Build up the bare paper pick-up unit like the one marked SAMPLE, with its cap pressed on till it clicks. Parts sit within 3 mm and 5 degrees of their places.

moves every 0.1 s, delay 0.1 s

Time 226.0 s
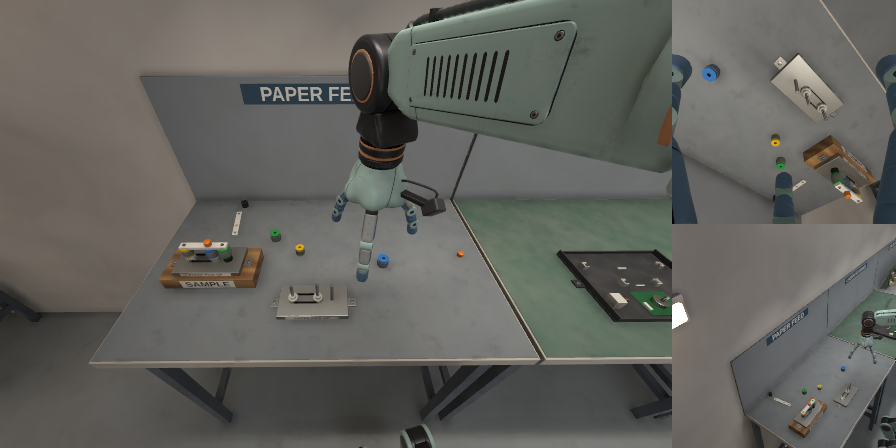C543 R515581327500600500404500473142t500418647i571541647m429541647e550511247

hold
R500498500
R500492500e500493500
R500485500e500485500
R500479501e500480499
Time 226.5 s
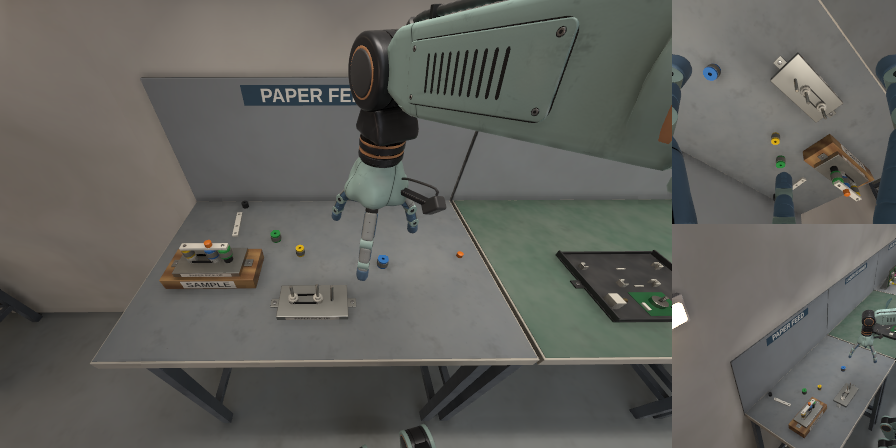C543 R515581327500600500404500473142t500418647i571541647m429541647e550512248

R500474501e500480499
R500475500e500480499
R500479500e500480500
R500480501500500500500e500479500
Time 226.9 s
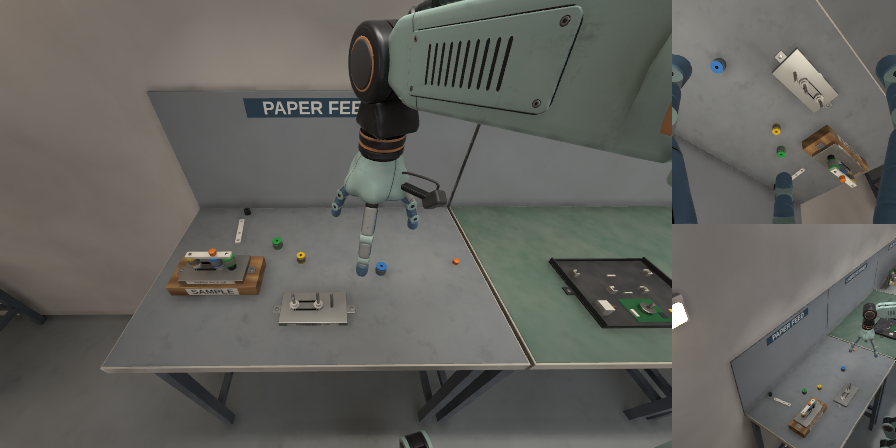C543 R515579328500600500404500473142t500418647i571541647m429541647e550512248

R500479501e500478500
R500479500e500477500
R500478500e500477500
R500480501e500477500
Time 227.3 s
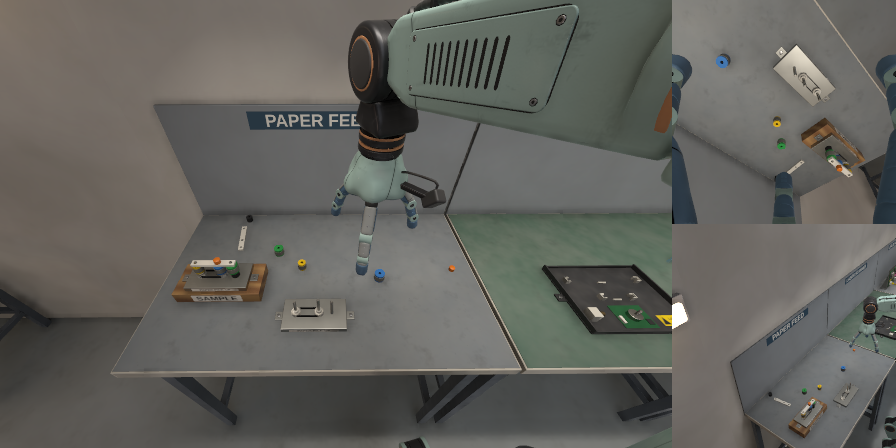C543 R514579329500600500404500473142t500418647i571541647m429541647e549512248

R500482501500500500500e500477500
R500484500e500477500
R500491499e500479500
hold
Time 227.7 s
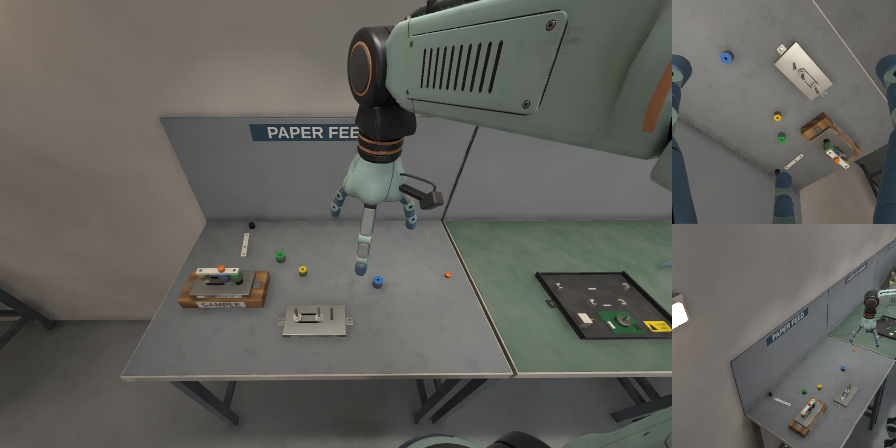C543 R514581329500600500404500473142t500418647i571541647m429541647e549511249

R500501499
hold
R501497497500500500500
hold
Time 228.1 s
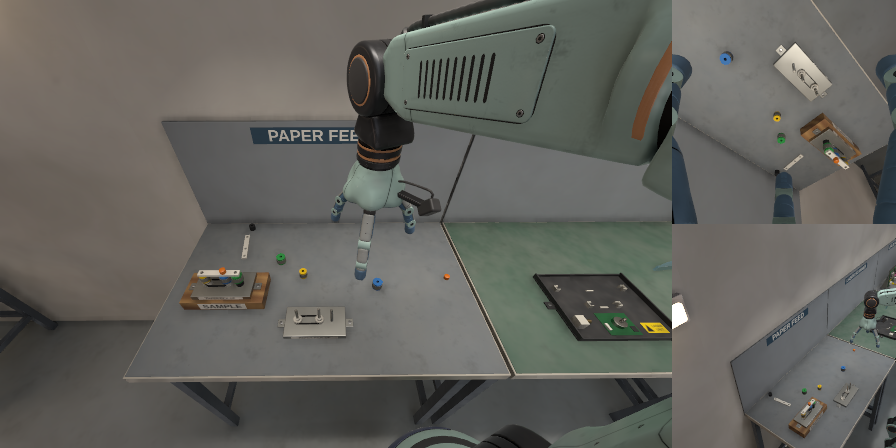C543 R514582329500600500404500473142t500418647i571541647m429541647e549510250

hold
B501502499
B501505498
B501508496
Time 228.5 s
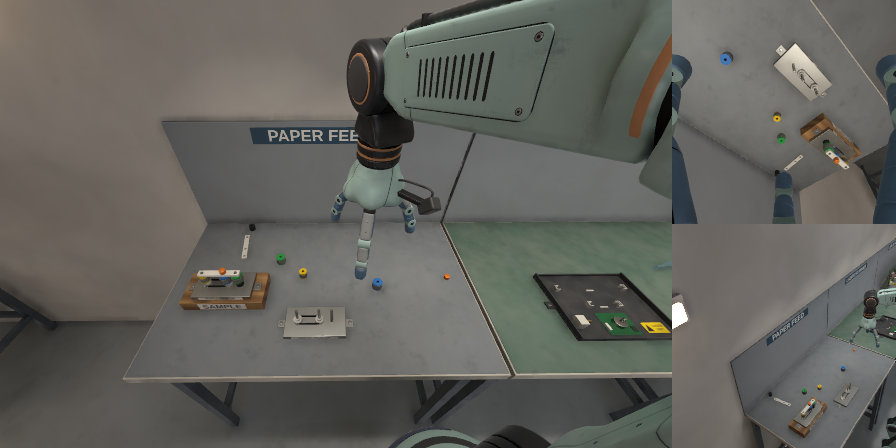C543 R514583329500600499404500473142t500418647i571541647m429541647e549510249

R498499500 B502512494
B503515492
B503518491
B503521489
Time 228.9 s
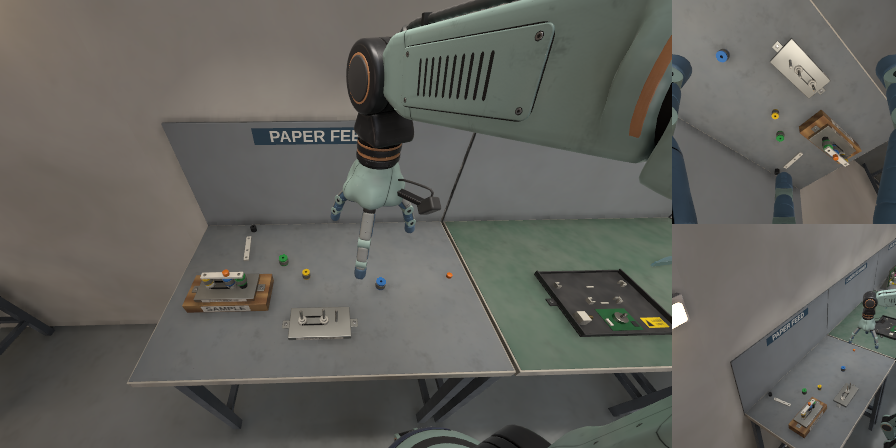C543 R514582329500600499404500473142t500418647i571541647m429541647e550510249

B504524487
B505527486
B505529485
B506531484
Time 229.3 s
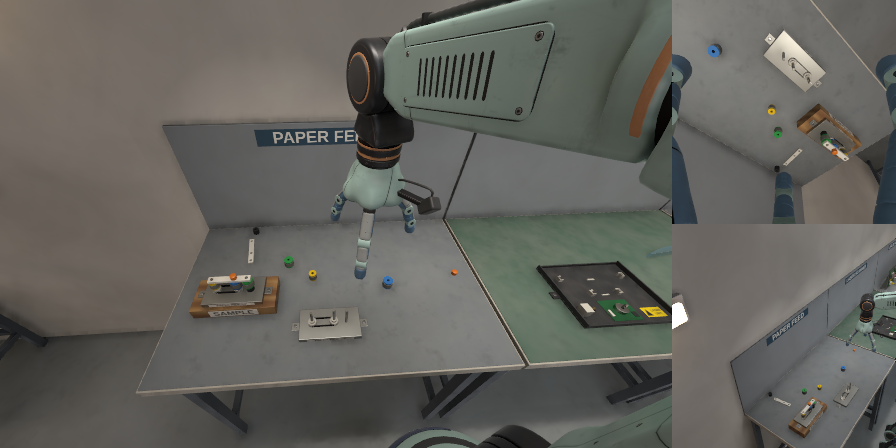C543 R514582329500600499404500473142t500418647i571541647m429541647e550510250

B506533483
B506535483
B506536482
B507537481
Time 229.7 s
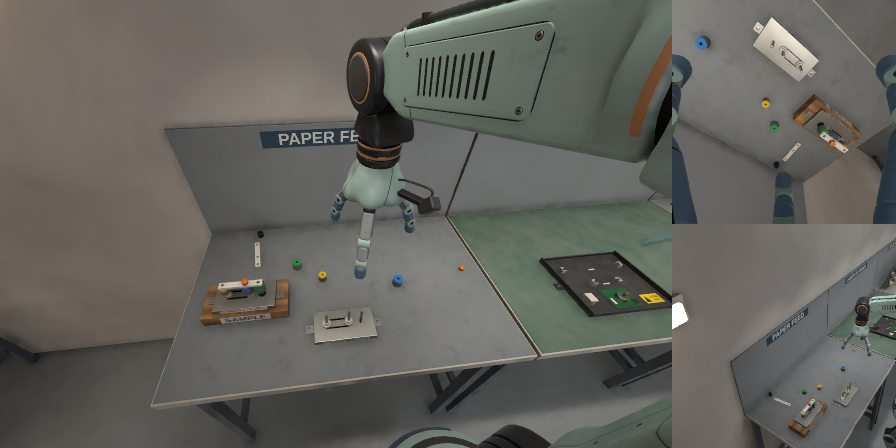C543 R514582329500600499404500473142t500418647i571541647m429541647e551510250

B507538480
B507539480
B507539480
B507539480
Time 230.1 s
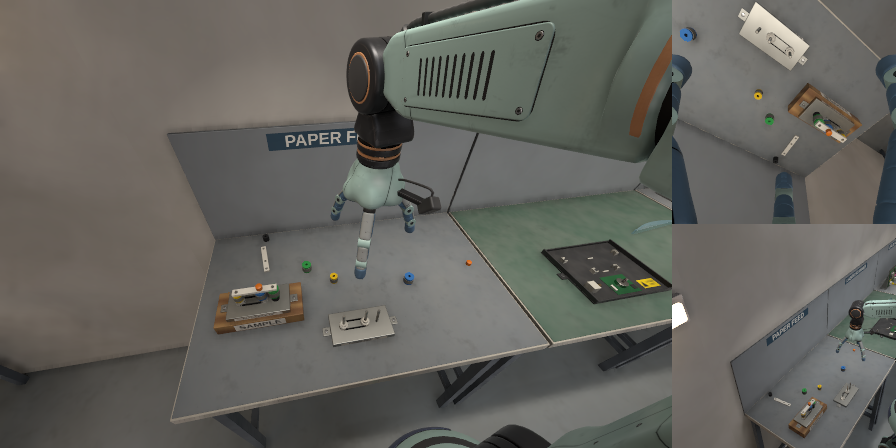C543 R514582329500600499404500473142t500418647i571541647m429541647e551510250

B507538480
B507538481
B507537481
B507535482
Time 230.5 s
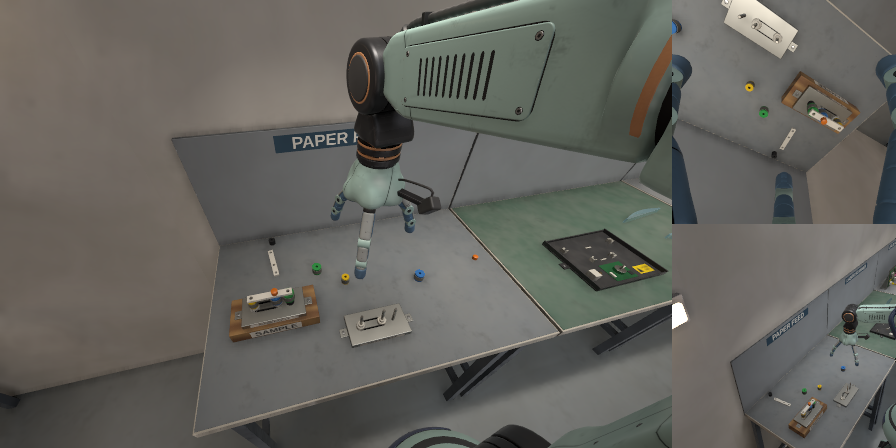C543 R514582329500600499404500473142t500418647i571541647m429541647e551510250

B506534483
B505532484
B505529485
B505527486
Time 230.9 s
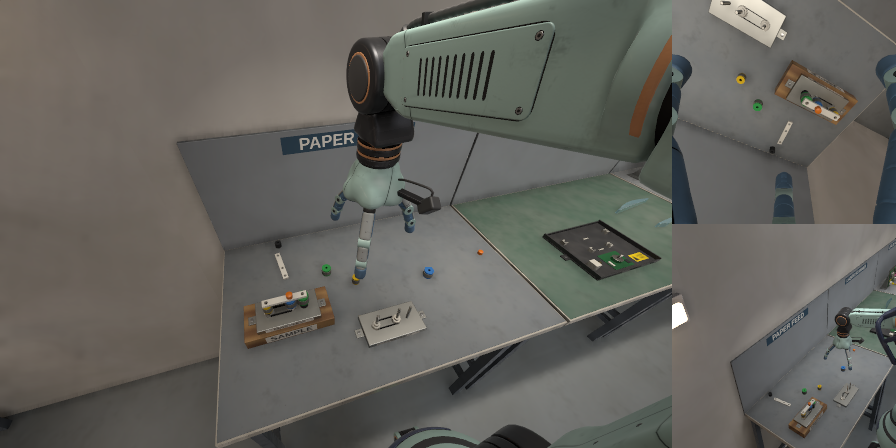C543 R514582329500600499404500473142t500418647i571541647m429541647e551510250

B505525487
B504522488
B503519490
B502516492
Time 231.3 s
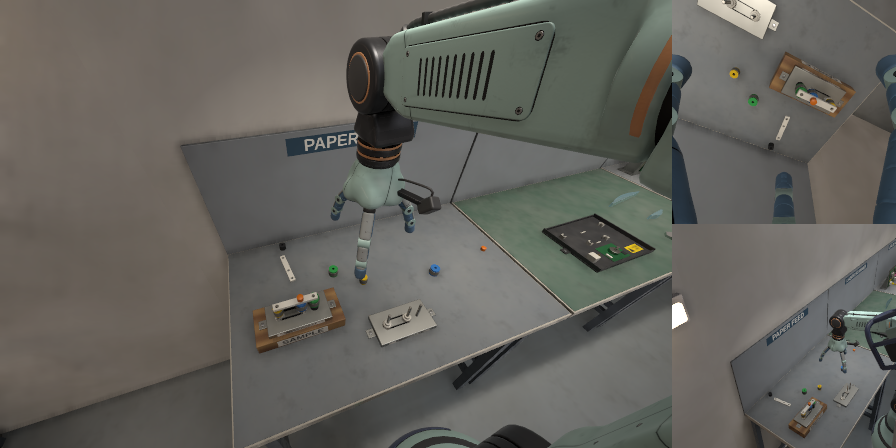C543 R514582329501600499404500473142t500418647i571541647m429541647e550510250

B502513494
B502509495
B501506497
hold
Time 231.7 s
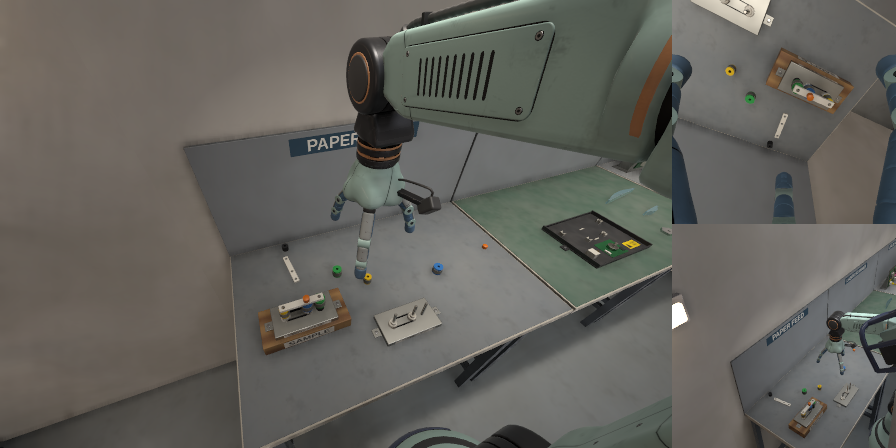C543 R514582329501600499404500473142t500418647i571541647m429541647e550510250

hold
hold
hold
hold
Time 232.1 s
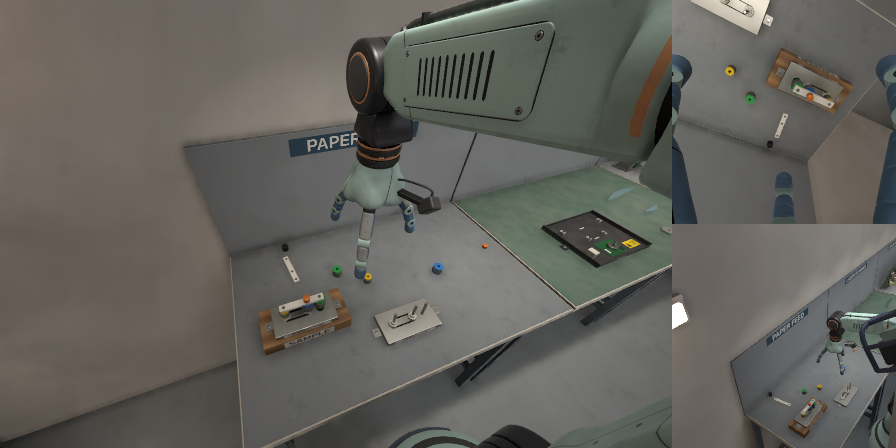C543 R514582329500600499404500473142t500418647i571541647m429541647e549510250

hold
hold
R493508508501506500500t500504500i496498500m504498500
R485517517502511501500t500512500i490494500m510494500
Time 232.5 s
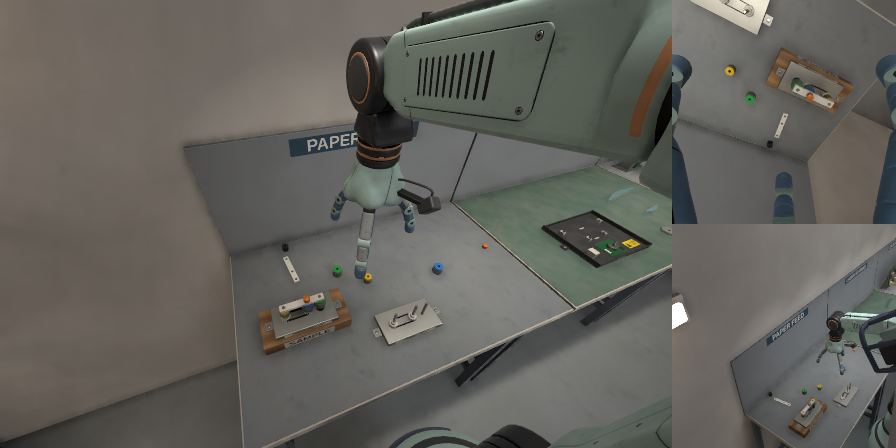C543 R514582330500600500403500474142t500418647i571541647m429541647e549510250

R479523524502515501500t500512500i490494500m510494500
R477525527503518502500t500509499i491495499m509495499
R476527528503519502500t500506500i491495500m509495500
R476527527503518502500t500505500i490495500m510495500
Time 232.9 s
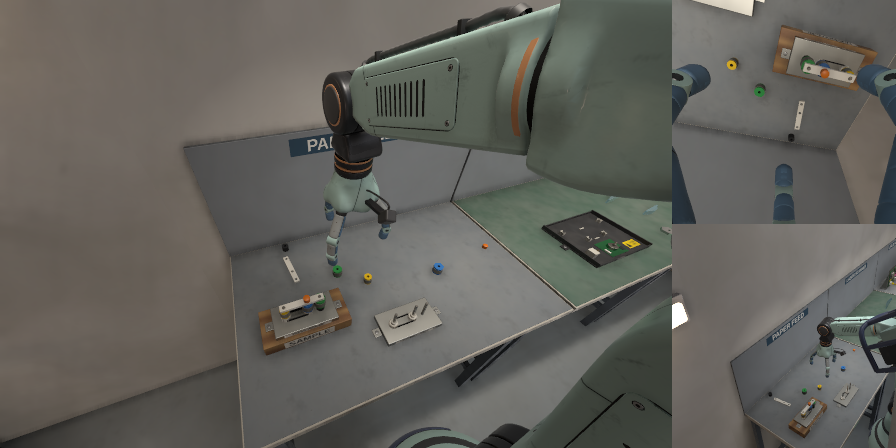C543 R505593340499600503400499498118t500432647i558533647m442533647e544511259

R476527527503518503500t500506500i490494500m510494500
R475527528503519503500t500507500i490494500m510494500
R475526528503519503500t500508500i490494500m510494500
R476527527503518503500t500508500i490494500m510494500
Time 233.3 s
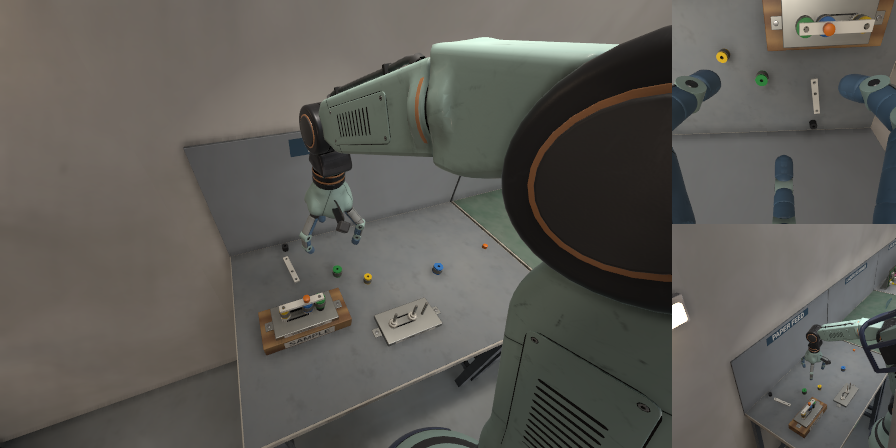C543 R494605352498600507403496525094t500440647i546526647m454526647e537515273

R476527527503518504500t500508500i490494500m510494500
R476526528503518504500t500508500i490494500m510494500
R476527528503519504500t500508500i489494500m511494500
R476527527503518504500t500511500i489494500m511494500
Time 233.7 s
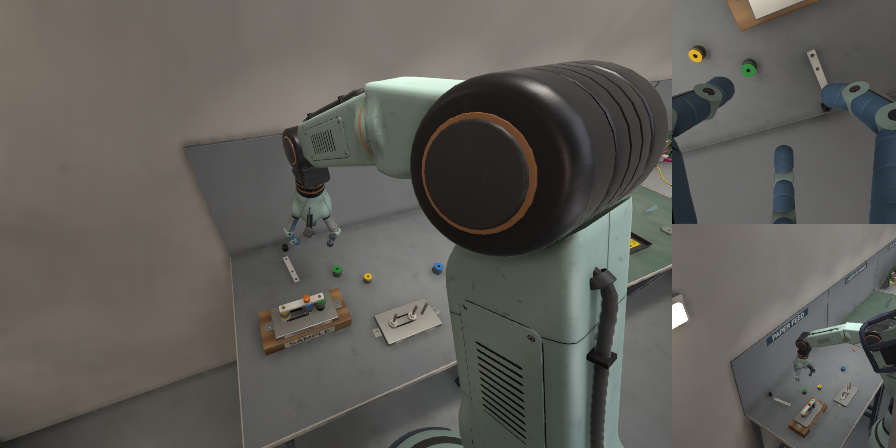C543 R483617364496599512414490551069t500451647i534520647m466519647e529521285

R476527527502518504500t500512500i489494500m511494500
R476527528502518504500t500512500i495497500m505497500
R476527528503518505500t500512500i496497500m504497500
R476527527503518505500t500512500
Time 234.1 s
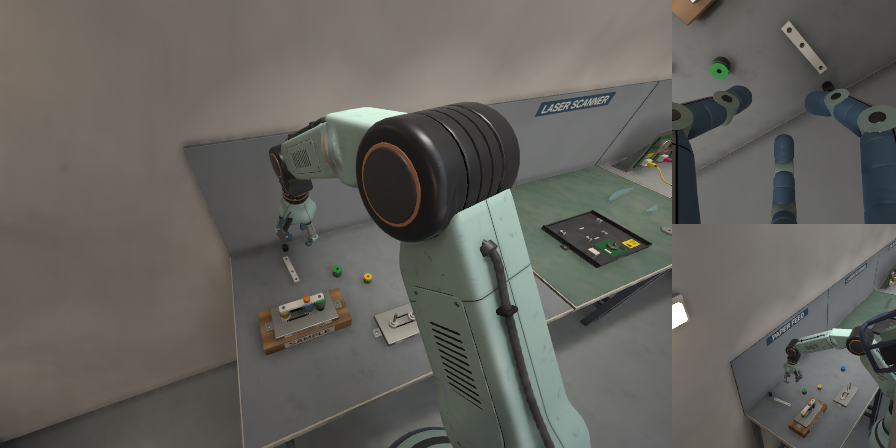C543 R473628376494599516432485572043t500465647i523514647m477514647e520530297

R475528528502519505500t500508497i487493495m513493495
R476529529502518505500t500504500i499500500m501500500
R478533529502515505500
R480536528502512504500t500501501m495503502
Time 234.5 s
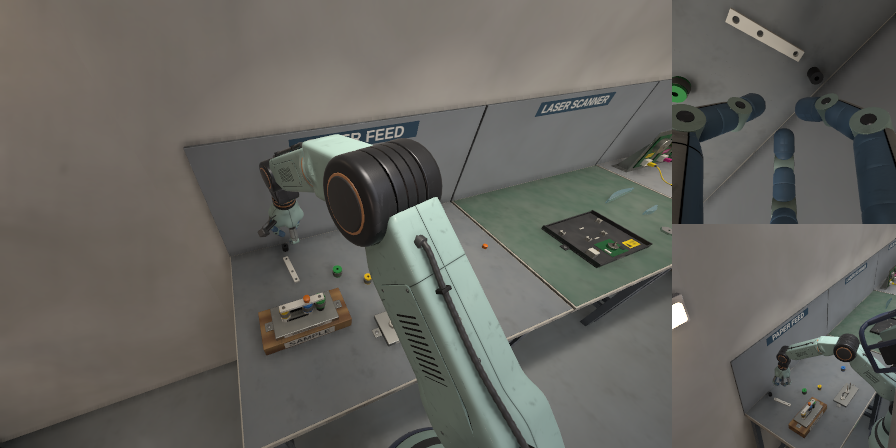C543 R462641388493598520455479587028t500475646i518510646m482510646e512543307

R483537526501509503500
R487536524501505502500i501500500
R492532519501502501500
R496524513
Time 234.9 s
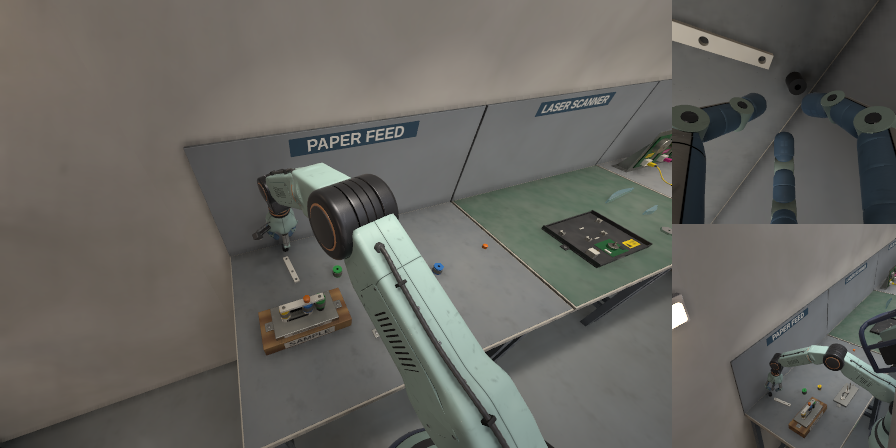C543 R455659400492597522466477591033t500476646i521512647m479512647e505563318

R498513507
hold
hold
hold
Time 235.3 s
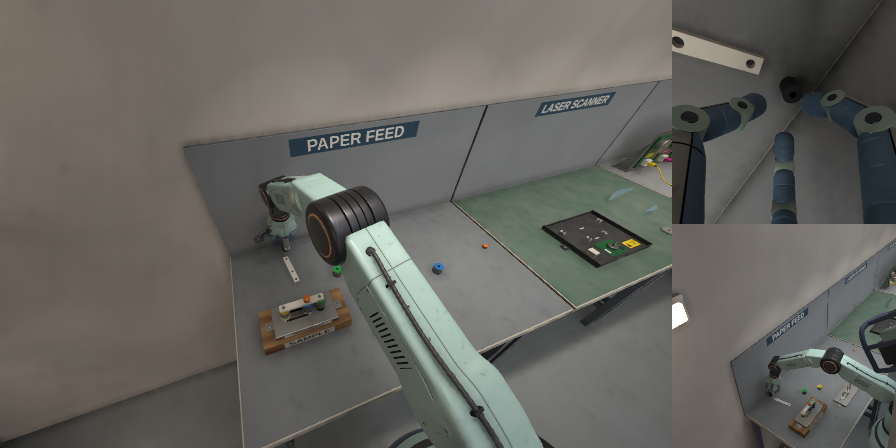C543 R455662402492597522466476591033t500476646i521512647m479512647e504567320

R498508505
R496516511499501500500
R495520513
R495519512
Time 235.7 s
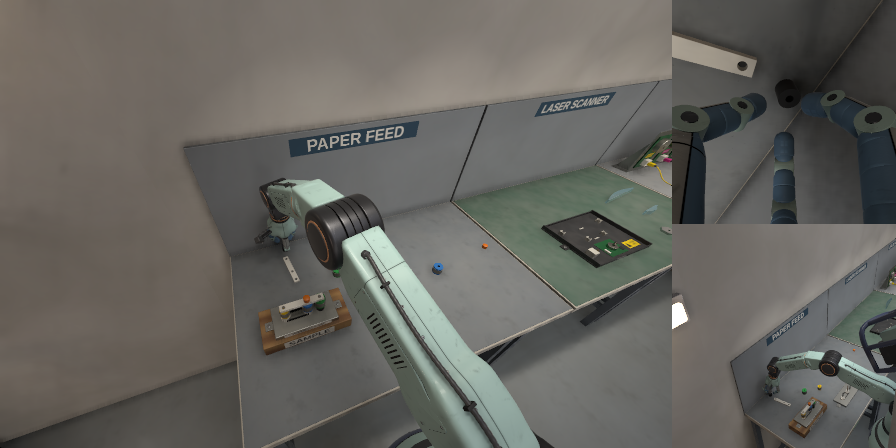C543 R454667405492597521467477592033t500476646i521512647m479512647e503572322

R497517507500500500500
R498514504
R499511502
R500510501t500505500i495498500m505497500
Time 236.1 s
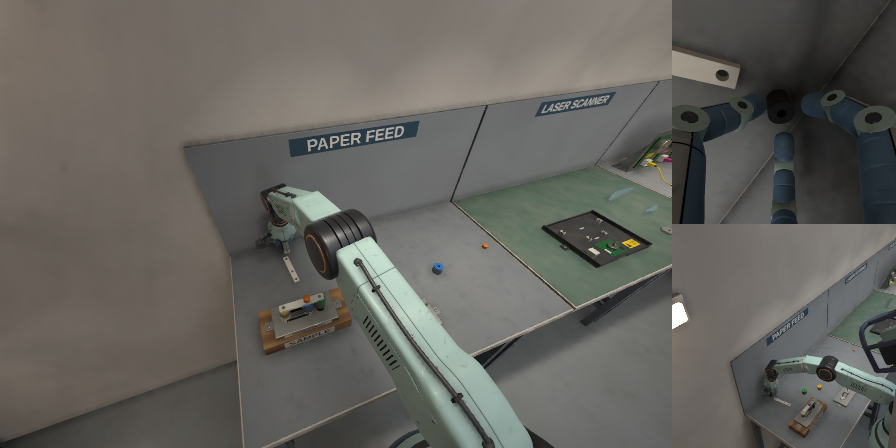C543 R452674407492597521467477592033t500476646i521512647m479512647e501582325

R500506501
Rt500505500i495497500m505497500
R500501500t500505500i496497500m504498500
Rt500504498i495497497m506497497
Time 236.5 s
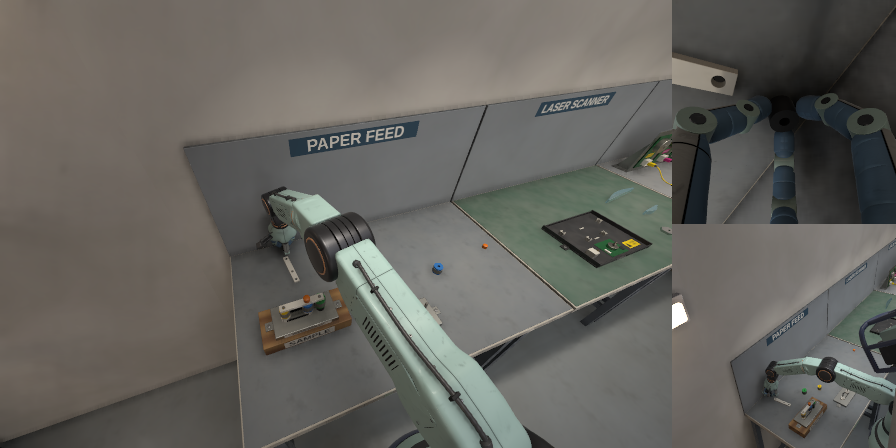C543 R452676408492597521467477592023t500481647i517510647m483510647e501584325

Rt500506497i491495495m510494495
Rt500508496i489494494m512492493
Rm511493494
Rm510493494
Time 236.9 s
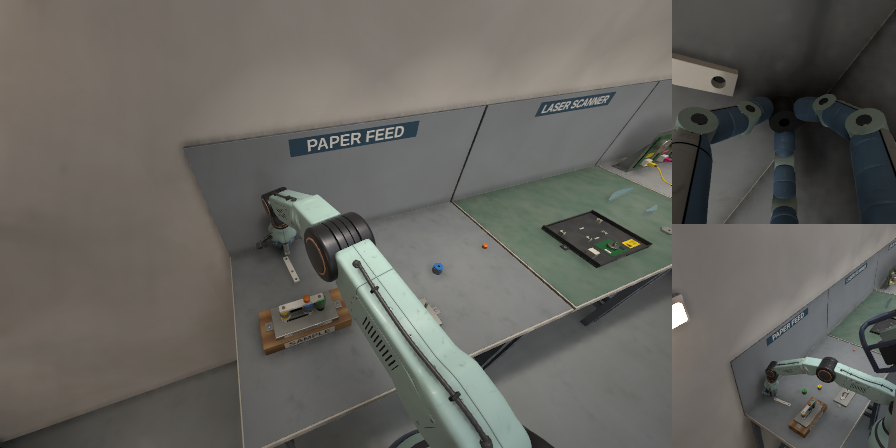C543 R452676408492597521467477592019t500482646i515509646m485509646e501584325

R500498499
R502487494m510493494
R505474489t500509496i489495494
R510466484500498499500i488494494m511492494
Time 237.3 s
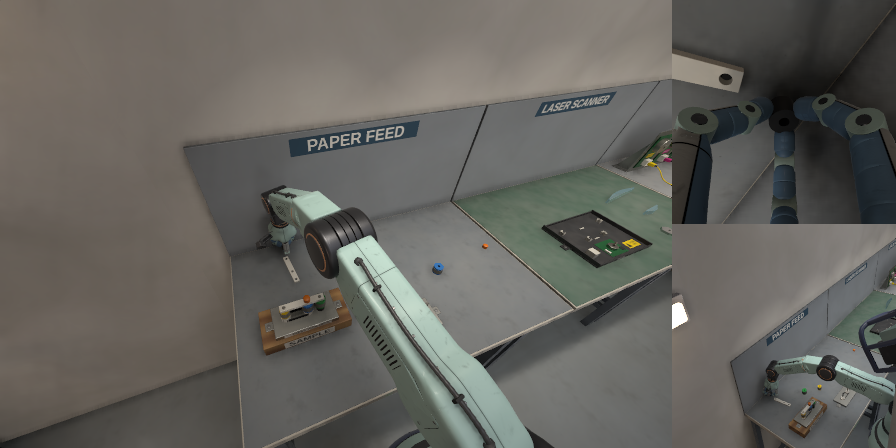C543 R453672406492597521467477592019t500482646i515508646m485509646e502581324

R516467480499495499500t500510495
R526474478499490498500t500511495i486494493m513491493
R537484476498486498500t500512494m514491492
R542491476498484498500
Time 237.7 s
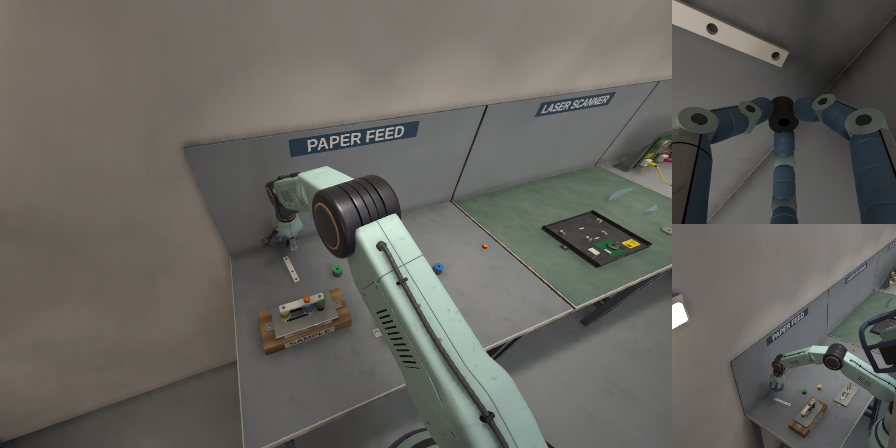C543 R462660397491598520457478587019t500482646i515508645m485509646e507561319

R543494477498483497500i486493493
R543496477498482497500
R543496477498482498500
R543496477498482498500
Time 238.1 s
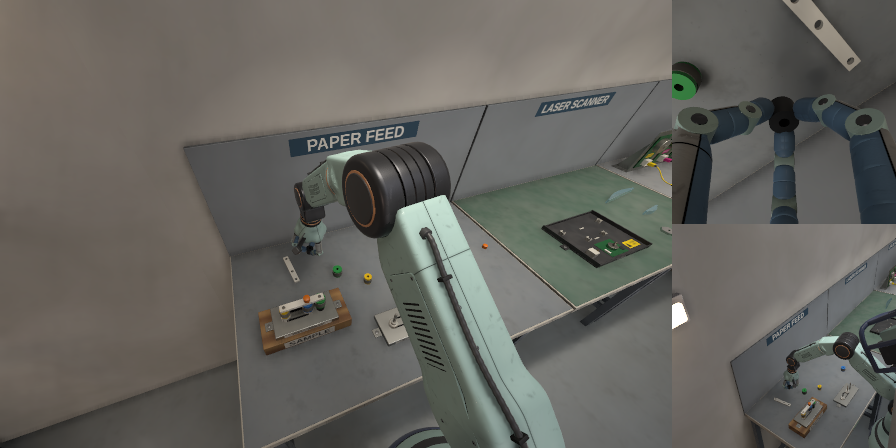C543 R481657387490598516435481574018t500482646i515508645m485509646e517546313

R542496478498482498500
R542496478498482498500
R543496477499482498500
R543496477499482499500
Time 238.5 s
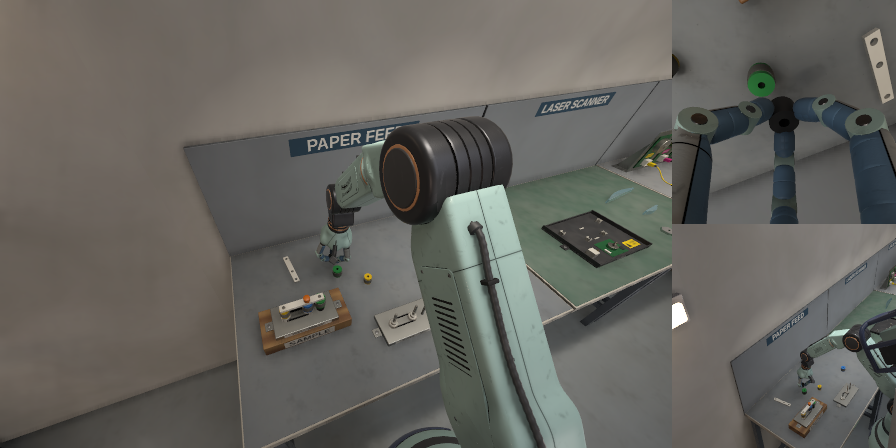C543 R499655377488599511417484554018t500482646i515508645m485509646e527537308

R543496477499482499500
R542496477499482499500
R542496477499482499500
R542496478499482499500m513490492
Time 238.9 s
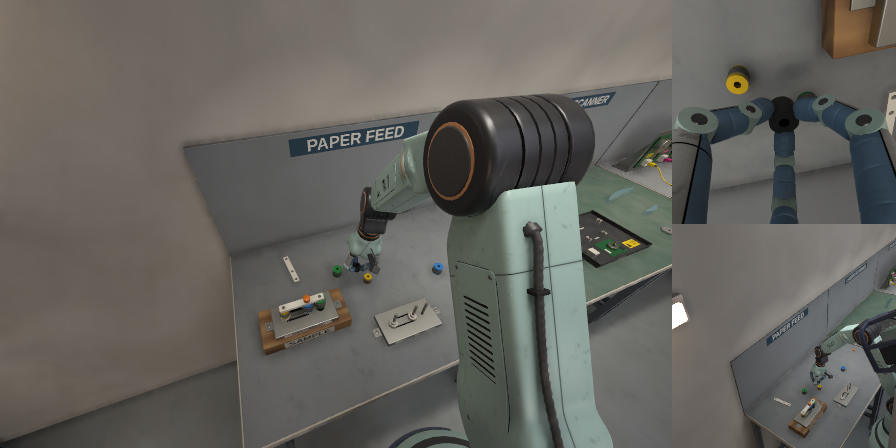C543 R518653366486599507406485530018t500482646i515508645m485509646e537530302

R542496478499482500500
R542496477499482500500
R543496477499482500500
R542497477499482500500
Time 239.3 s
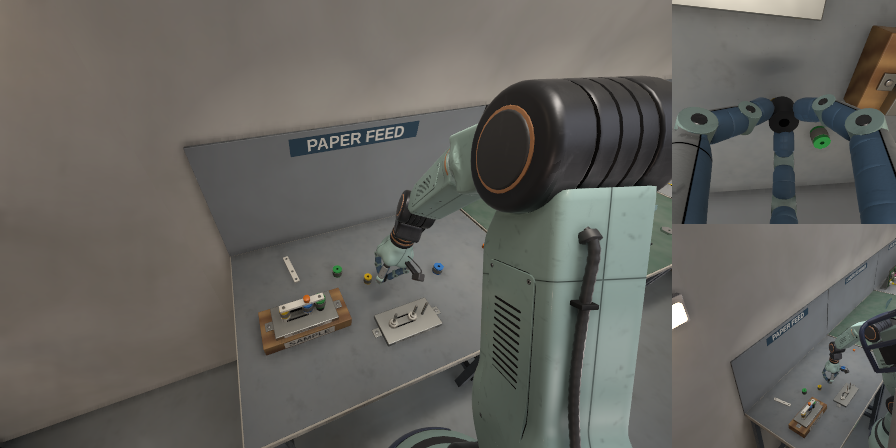C543 R536651356484599502401484504018t500482646i515508645m485508646e545525297

R543496477499482500500
R543496477500482500500
R541496479500483501500
R533497482499486501500
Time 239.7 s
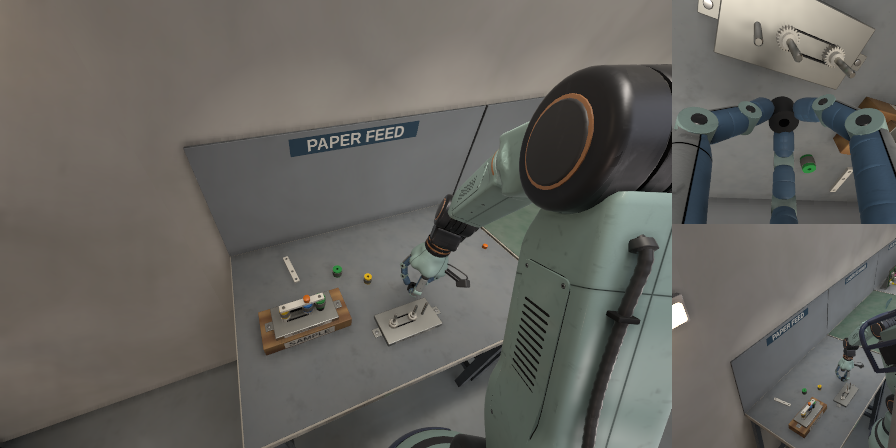C543 R555650346483598497404483478018t500482646i515508645m485508646e553522292

R523498488500490500500
R512499494500494499500
hold
hold
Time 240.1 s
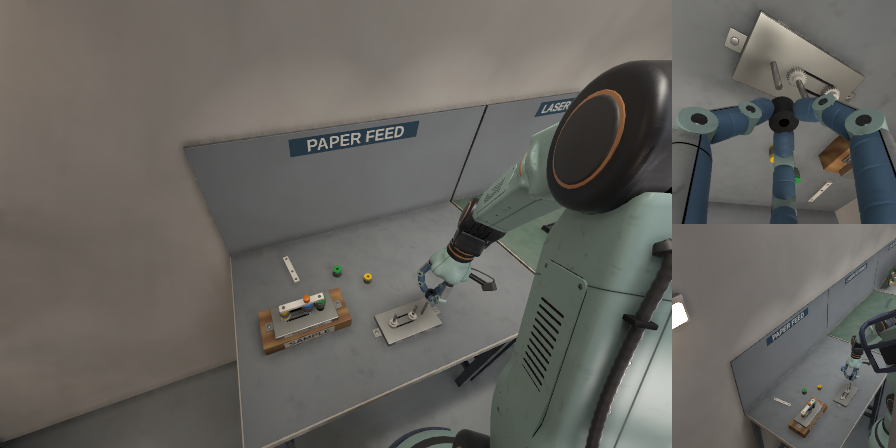C543 R563649342483598495408482466018t500482646i515508645m485508646e557521290

hold
R500511499499500498500
R499520497499500496500
R499520498
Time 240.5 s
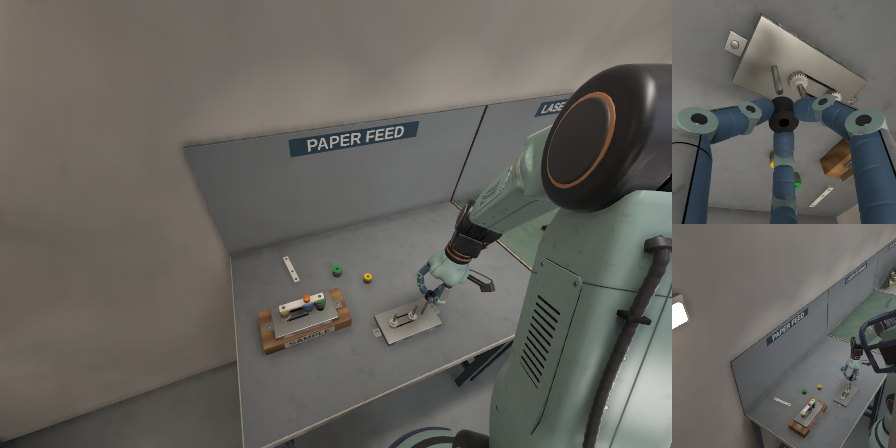C543 R563652341485599494407484466018t500482646i515508645m485508646e557522291

R499516500
R500518500
R500522500
R500526500
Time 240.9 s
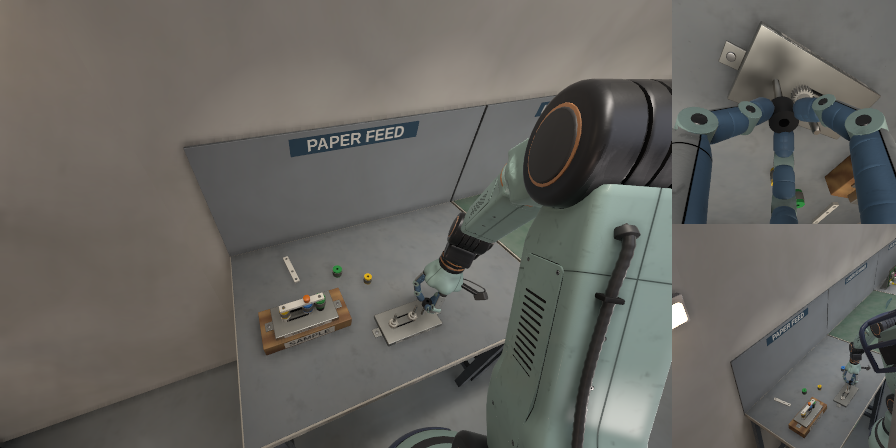C543 R563660341486599494407485466018t500482646i515508645m485508646e557525297

R500527500
R500522500
R500514500
R500507500
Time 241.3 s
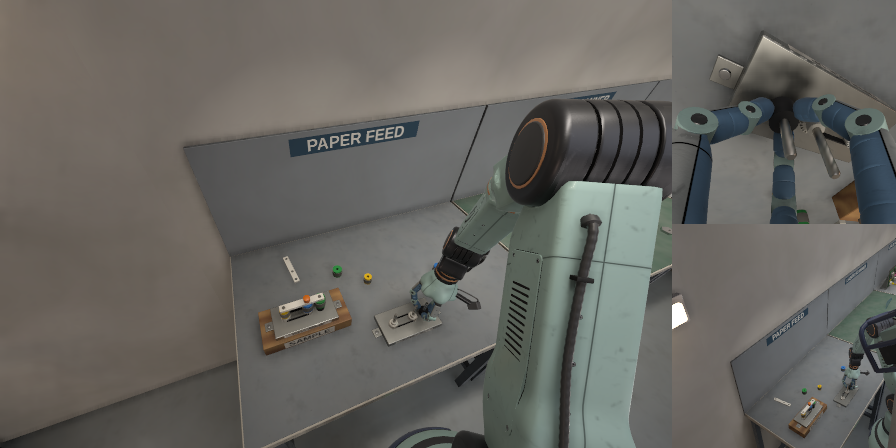C543 R563670341486599494407485466018t500482646i515508645m485508646e559531304

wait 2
Rt500506498i493497497m507495497
R499500500t500500501i499500500m501500500
R499499500t500498500i502501500m498501500
R500497500t500496499i503502500m496502500
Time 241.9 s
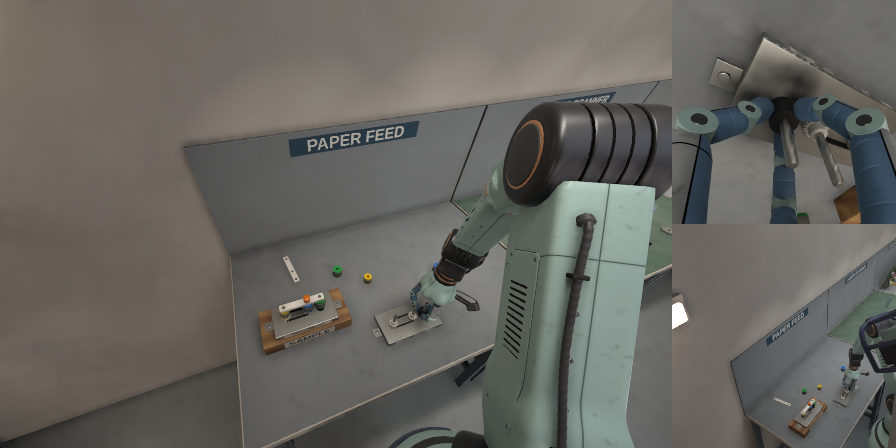C543 R563671341486599494407485466020t500481646i515509646m485509646e559532305

R500486500i503502500
R500473499i503502500m497501500
R500463499t500498500i503502500m497501500
R500458500500500499500t500498501m498501500
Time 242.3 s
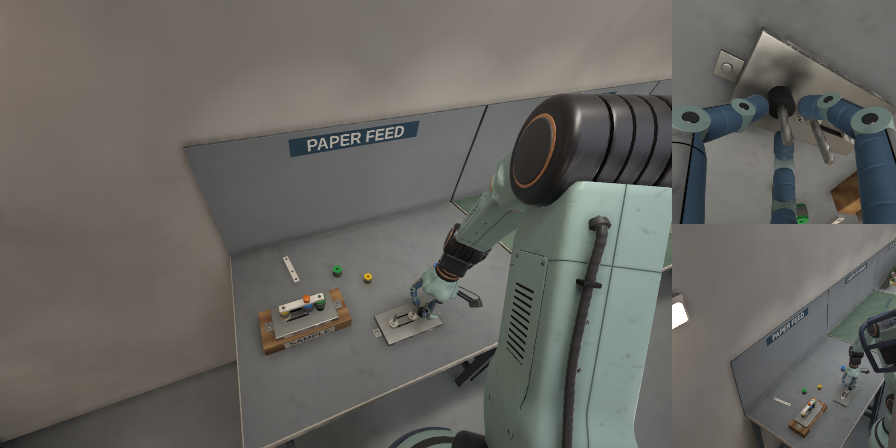C543 R563665341486599494407485466028t500478645i519511646m481511646e558528301

R503459506502500495500i502501501
R506464512504500492500m499501501
R506475512503500491500
R505485510502500493500
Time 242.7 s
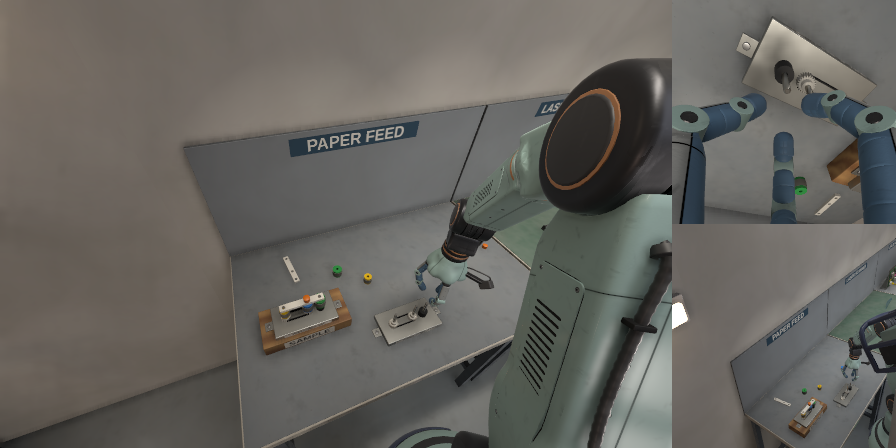C543 R564648344493600498406493466033t500476646i521512647m479512646e554520288

R503494506502500496500
hold
hold
hold
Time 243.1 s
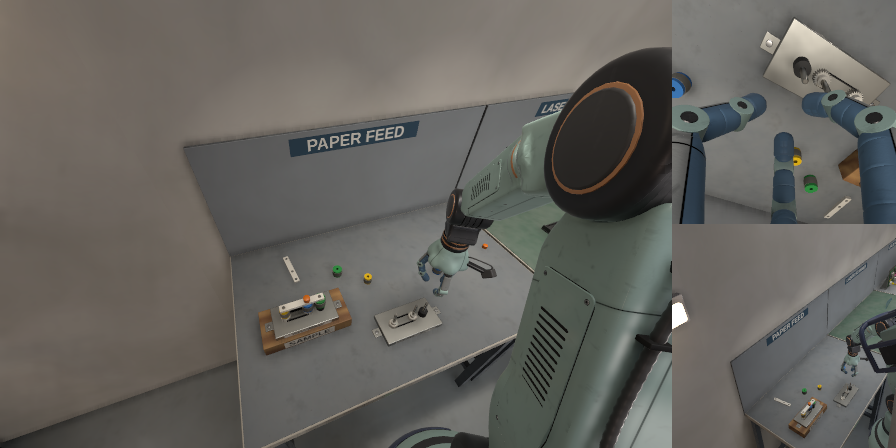C543 R566644346500600500406500465033t500476646i522512647m478512647e553519286

Rt500497502i503502501m497502501
Rt500483505i514508504m486508504
Rt500464505i532518504m468518504
Rt500456500i541524500m459524500
Rt500463495i535520495m465520495
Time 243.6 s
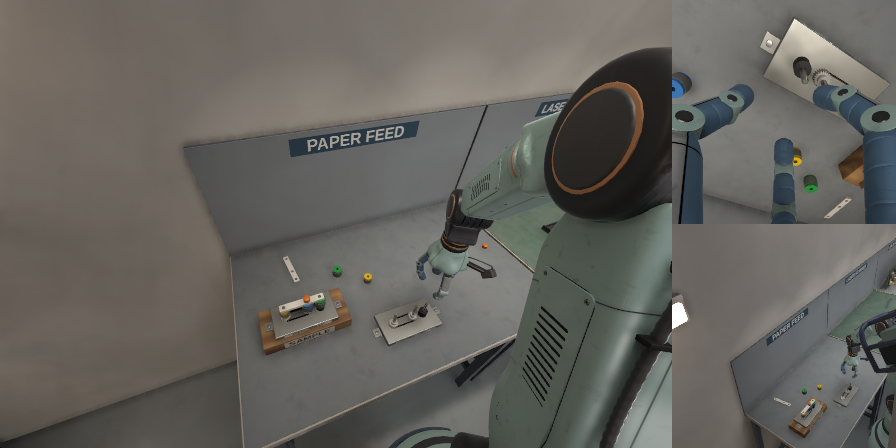C543 R566644346500600500406500465068t500457652i536521651m464521651e553519286

Rt500477495
Rt500489497i509505497
hold
hold
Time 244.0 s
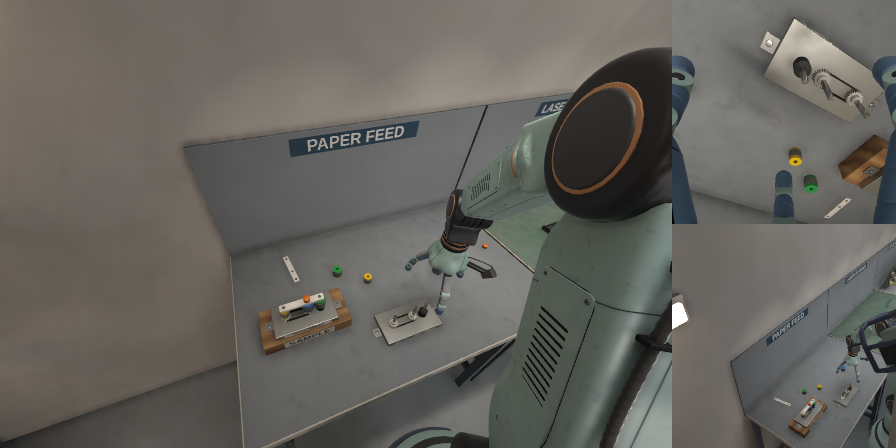C543 R566644346500600500406500465142t500419647i570540647m431540647e553519286

R503503505499501500500t500510500i491495500m509495500
R506507511499503500500t500513500i489494500m511494500
R508509513500504500500t500511500i491495500m510494500
R508509513501504500500t500507499i491495499m510495499
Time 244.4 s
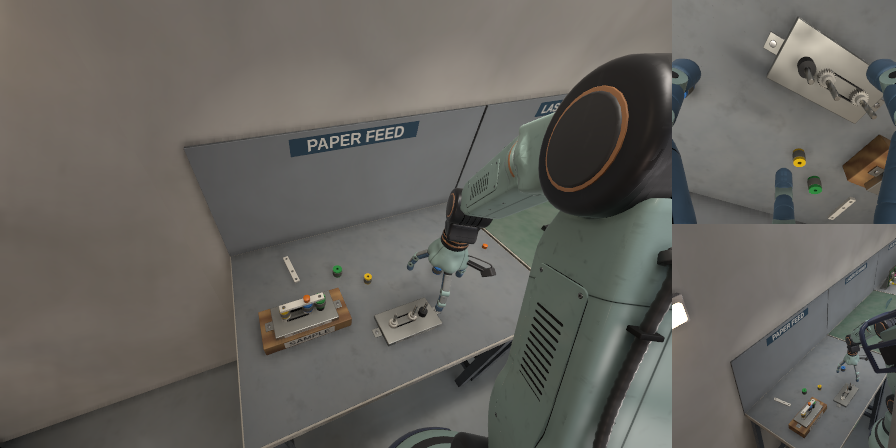C543 R567645349500600499405500467129t500427647i563536647m437536647e554520289

R508510514500504500500t500505500i491495500m510494500
R509510516500504500500t500505500i491495500m511494500
R510511518500504500500t500506500i490494500m511494500
R510512518500505500500t500508500i490494500m511494500
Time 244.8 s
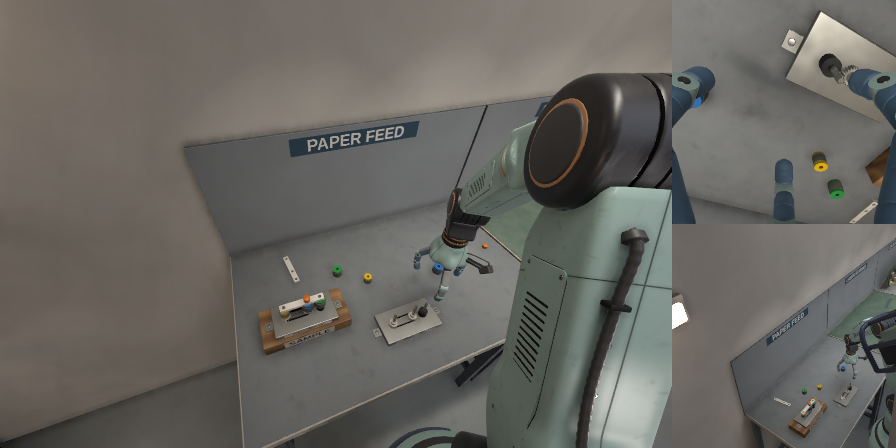C543 R571650355500600499404500473107t500435647i553530647m450529646e556524295

R510512518501505500500t500508500i490494500m511494498
R510512518501505500500t500509500i490494497m510494494
R511512518500505499500t500509500i490494493m510494490
R511511518500504499500t500509500i490494490m510494489
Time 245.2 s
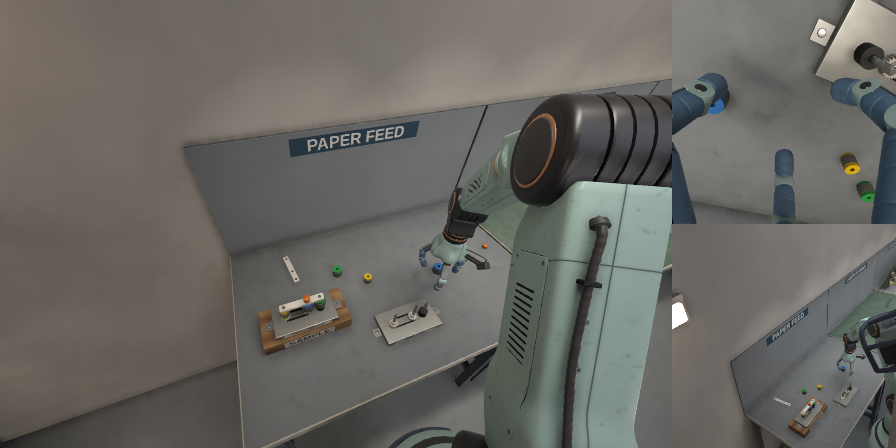C543 R575655363499600500402499480080t500445647i540523646m463521644e559530303

R510511518501504500500t500510497i490495489m504498494
R510512518501505500500t500512492i496498494m503498496
R510512518500505500500t500512489i497498496
R510512518500505500500t500512491i498499498m502498498
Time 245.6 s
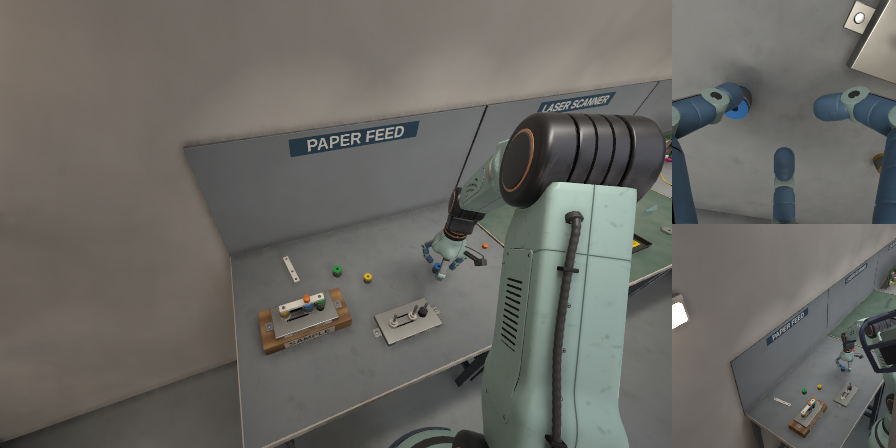C543 R580660370500600500401500487054t500459643i528516634m472516634e562536310

R510511518501505500500t500513497i487493493m512493493
R509510516501504500500t500499500i499500500m501500500
R507508513500503500500t500498497i503501501m497502501
R506507510500503500500t500497498
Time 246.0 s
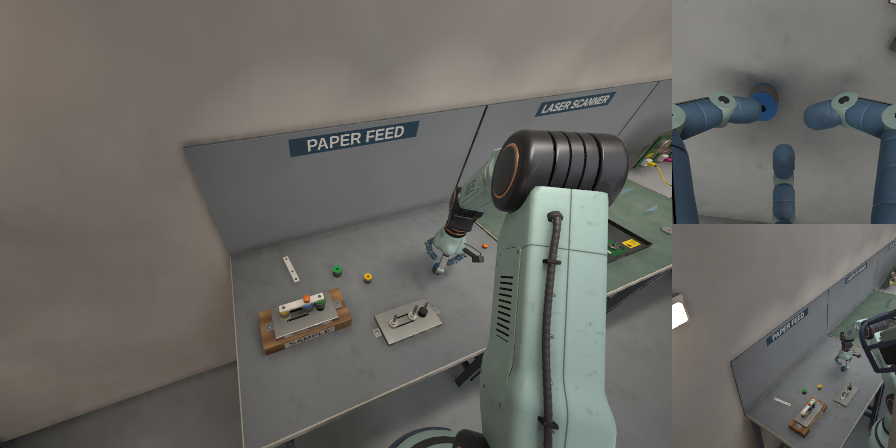C543 R584665378500600500400500494035t500472636i521512630m479512630e565543316

R505506508t500500498
R504505507501502500500t500500499
R503503505m500500501
hold
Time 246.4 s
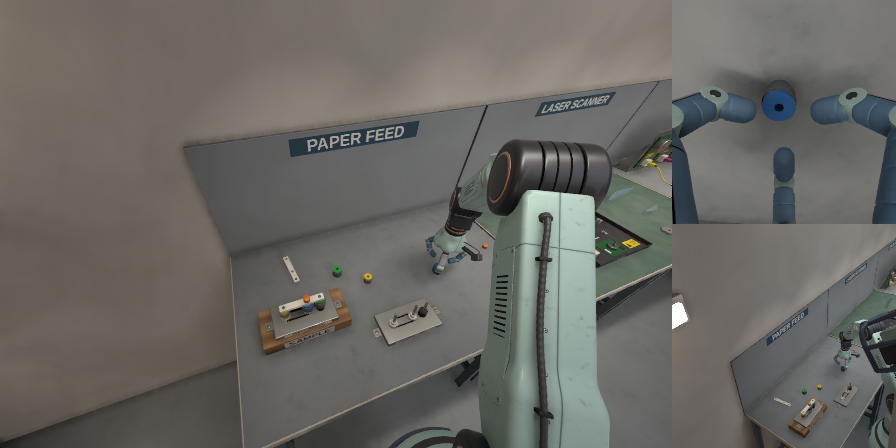C543 R586668382499600500400499498045t500469633i526515632m473515632e567547319

hold
hold
R501509500
R501518500
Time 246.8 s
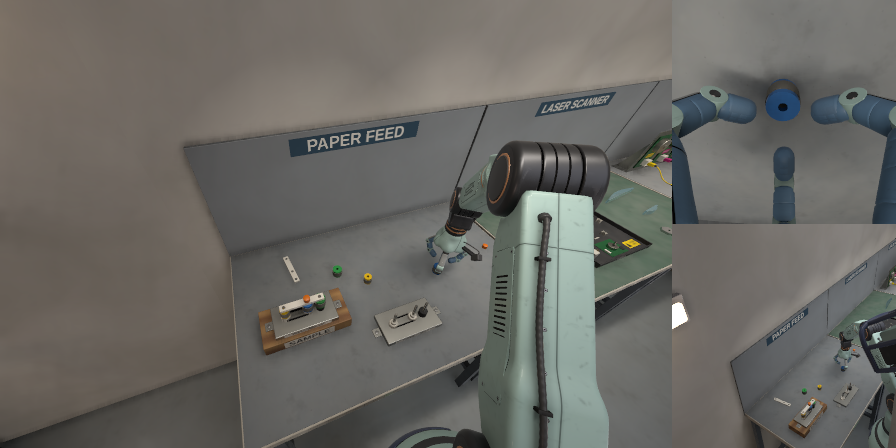C543 R587668383500600500400500498045t500469633i527515632m474515633e567548319

R501520501
R501517501
R501513500
R500510499t500505500i495498501m505497500
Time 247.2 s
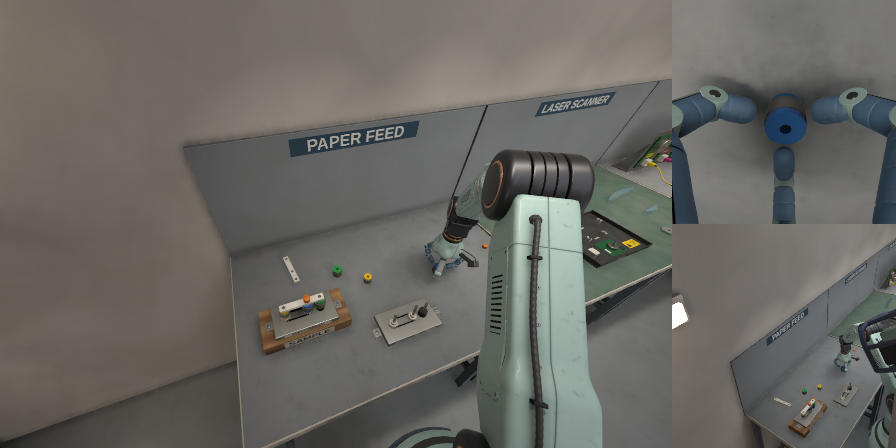C543 R587677382499600500400499498045t500469633i527515632m474515633e568553323

R500505500t500511500i491495501
R500502500t500506500i496498500m505497500
R500501500t500504500i495497500m505497500
Rt500498499i498499499m501499499
